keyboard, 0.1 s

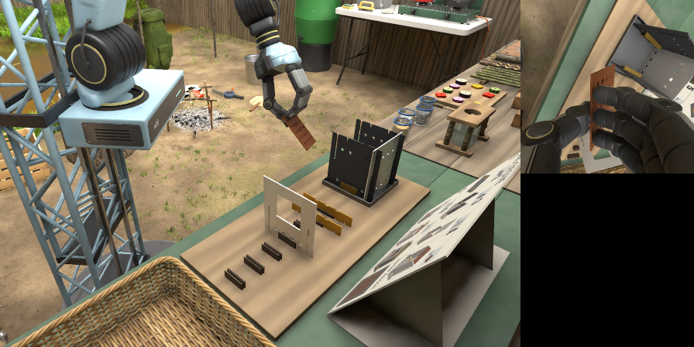R 92 406 900, 37 85 -36, 86 -46 -21, 0, tips 0 -25 179, 30 -8 165, 0 -8 166, -30 -8 165. Camera 610, 0 55 84, 100 -1 0

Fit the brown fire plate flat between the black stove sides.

> d6 f6 w9 i1 e3 l3
